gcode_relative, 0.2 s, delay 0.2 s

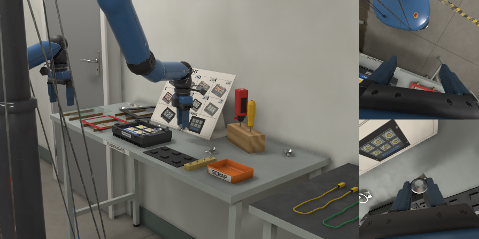R 582 -153 73, 1 0 -100, -50 -86 0, 36. L 251 208 182, 0 0 -100, 0 100 0, 94. Base. Camera -870 -1159 557, 79 56 -26, 58 -82 0

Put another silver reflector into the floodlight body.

T1 G91 G1 X-14.8 Y45.4 Z1.5 A-0.1 B0.1 C-4.6 S27.4
